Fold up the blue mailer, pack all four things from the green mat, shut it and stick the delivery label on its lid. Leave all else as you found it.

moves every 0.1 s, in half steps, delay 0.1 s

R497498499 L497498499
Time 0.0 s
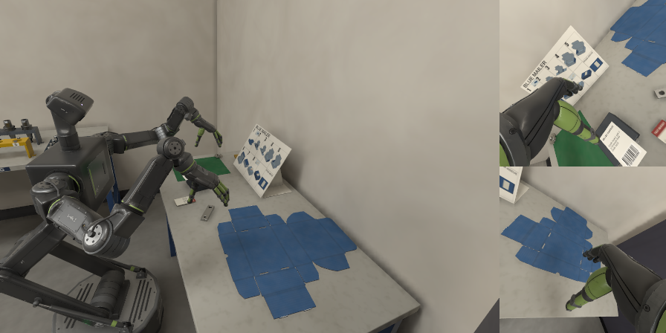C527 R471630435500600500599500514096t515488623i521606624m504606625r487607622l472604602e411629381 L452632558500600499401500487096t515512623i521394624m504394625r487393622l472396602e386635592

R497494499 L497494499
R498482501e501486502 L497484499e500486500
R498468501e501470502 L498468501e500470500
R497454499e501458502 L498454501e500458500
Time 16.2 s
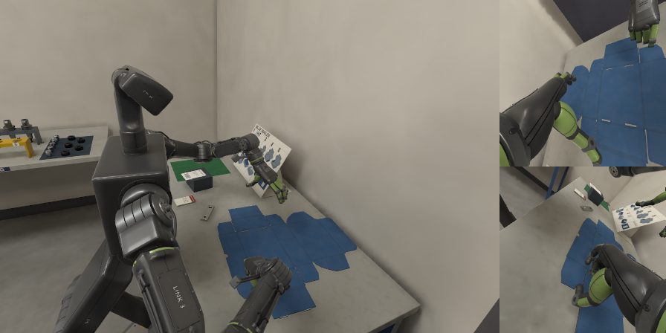C527 R510687397496599512469487594029t516517607i516578607m506544575r490540566l479539560e487631304 L521652470499600502425498566096t515536606i521370607m504370608r487369605l470377586e450634529

L492560448501536502500
R498498501 L492560448498536501500
L492562453498534501500
L491570460500528500500
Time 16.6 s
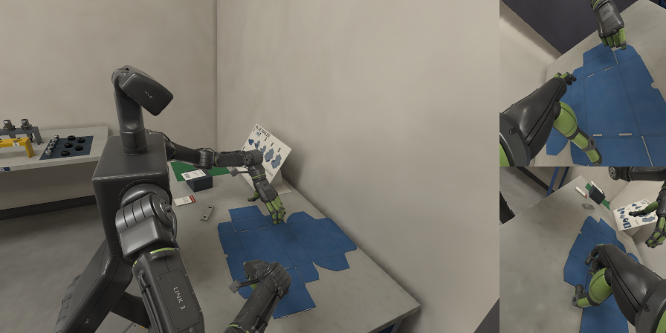C527 R510688397496599512469487594030t516516607i516578607m506544575r490540566l479539560e487631304 L520665459498600502445497583096t515536606i521370607m504370608r487369605l470377586e453640523

L492580466500520500500
L494590479500510500500
L496588491499504498500
L496556500
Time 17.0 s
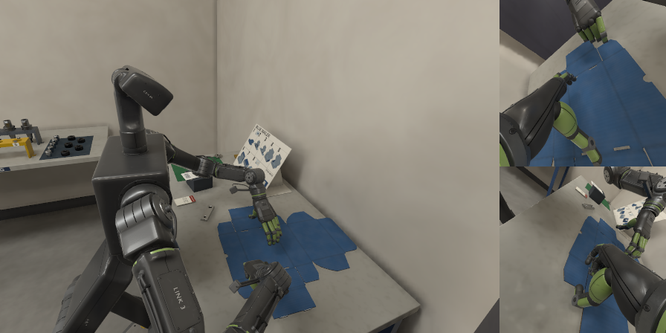C527 R510688397496599512469487594030t516516607i516578607m506544575r490540566l479539560e487631304 L519684454498600502453497588096t515536606i521370607m504370608r487369605l470377586e450647519

L496518502
hold
hold
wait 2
L497494504
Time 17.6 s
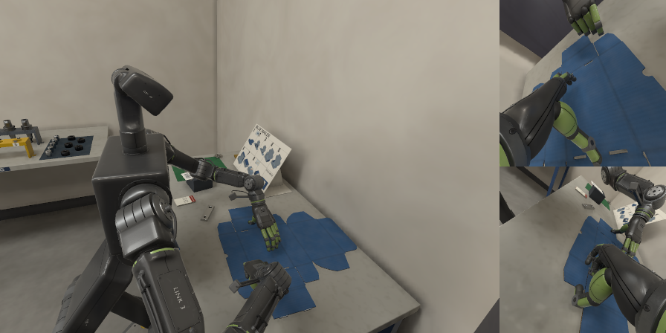C527 R510688397496599512469487594030t516516607i516578607m506544575r490540566l479539560e487631304 L519687454499600502453498588096t515536606i521370607m504370608r487369605l470377586e450648518

hold
L498496501
hold
hold
L506506495
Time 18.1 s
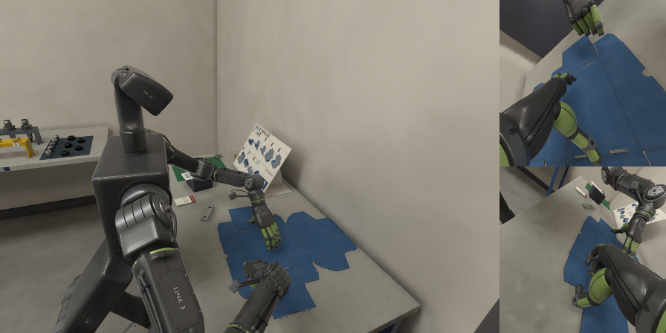C527 R510688397496599512469487594030t516516607i516578607m506544575r490540566l479539560e487631304 L519686454499600502453498588096t515536606i521370607m504370608r487369605l470377586e450648519

L513514491500498500500
L509530496
R498502501 L500540500
R501522502 L496540500
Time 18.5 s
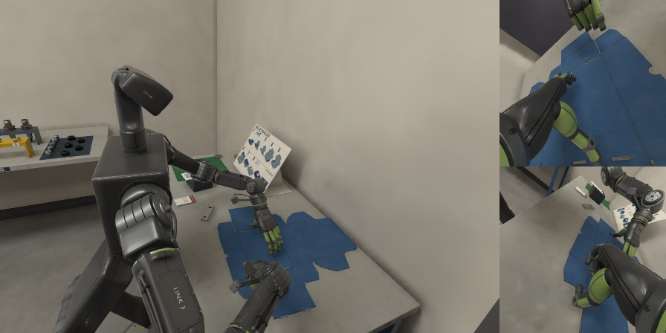C527 R510689397496599512469487594030t516516607i516578607m506544575r490540566l479539560e487631304 L521693453498600502452497588096t515536606i521370607m504370608r487369605l470377586e450650516

R504540503 L497532499
R504542503500498500500 L498528501
R503532501 L495534503
R500516500 L495532503m499502503
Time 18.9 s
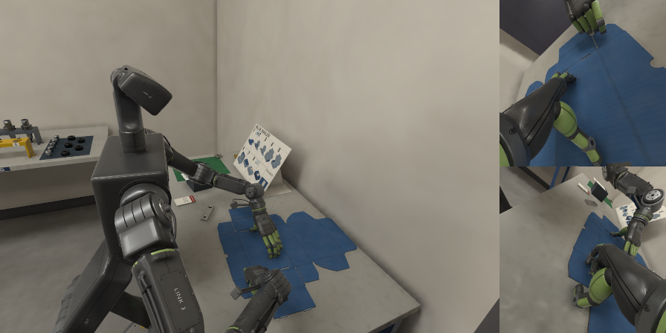C527 R511696397496599512468487594030t516516607i516578607m506544575r490540566l479539560e486635307 L521696453502600499452502588096t515537605i521370607m505368605r487369605l470377586e448652515

R500508500 Lm499503504
Lt500499501
Li500501501m499504505
Rt500499500 Lt500499502
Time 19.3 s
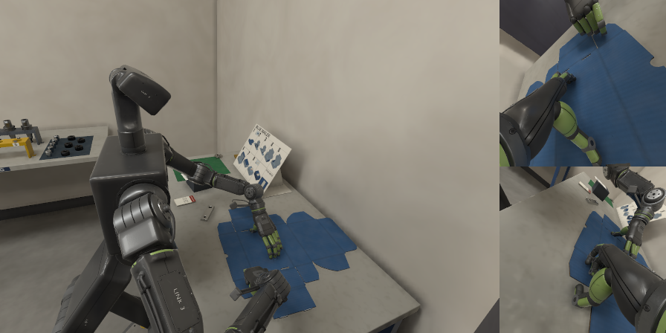C527 R511696397496599511468488594029t516516607i516578607m506544575r490540566l479539560e487635307 L521696452502600499452502588096t515537605i521370607m504367605r487369605l470377586e448652515

R500504504 Lm499506506
R498502510
R495502513 Lt500498502i500501501m499507506
R496502515 Lm499507507
R496502515 Li500501501m498508507
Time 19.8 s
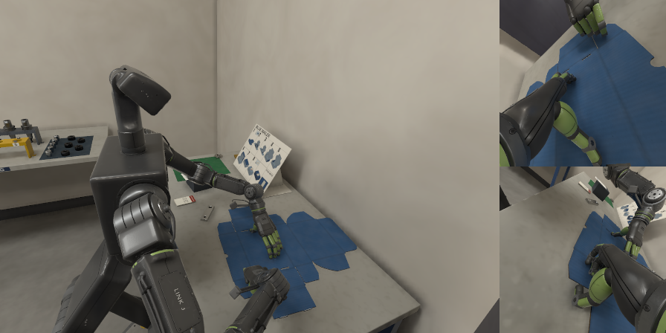C527 R510696399496599511468488594030t516516607i516578607m506544575r490540566l479539560e487636308 L522696452502600499452502588096t515537605i521370607m505367606r487369605l470377585e448652515

R496504515
Lm498509507
R496504511501500502500t499502500 Lt500498503i500501500
Lm498509507
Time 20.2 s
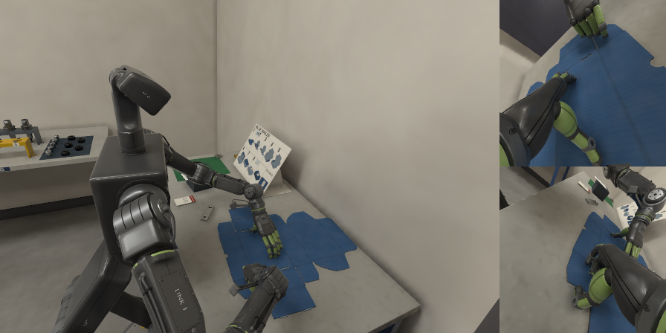C527 R510696400497599511469488594032t516514607i516578607m506544575r490540566l479539560e487637308 L522696452502600499452502588096t515537605i521370607m504368607r487369605l470376585e448652515

Rt499503499 Lt500497503m498510507
hold
R497496508508500503500t499504499
R497486508514500506500 Lt499497503m498511507
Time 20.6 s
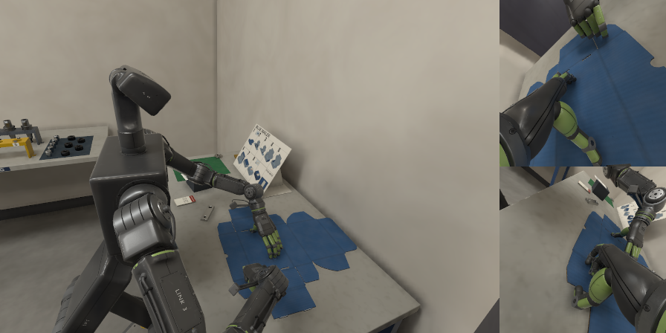C527 R510695400496599514469486594032t516514608i516578607m506544575r490540566l479539560e487637308 L522696452502600499452502588096t515537605i521371607m504368607r487369605l470376585e448652515

R499476507520500508500t499505498
R499470507524500508500 Lm498511508
R498470510527500509500t499506497 Lm498512508
R497470513527500509500 Lt499496504
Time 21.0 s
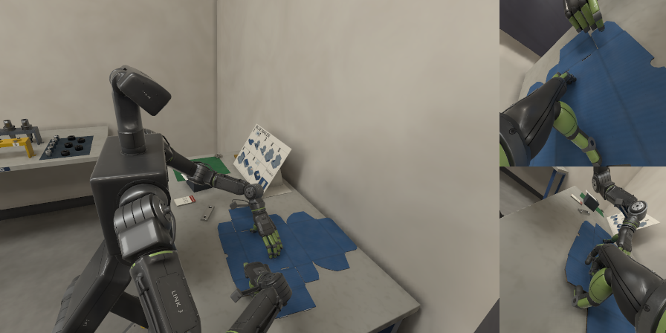C527 R510689401490595530470468590029t516517607i516578607m506544575r490540566l479539560e484636305 L522696452503600499452502588096t515537606i521371607m504368607r487369605l470376585e448652515

R499472512527500509500 Li500499500
R499472512527500509500 Lt500496504m499512508
R498474514528500511500e491508500 Lm499513508
R498476514528500511500e490512503 Lt501496504
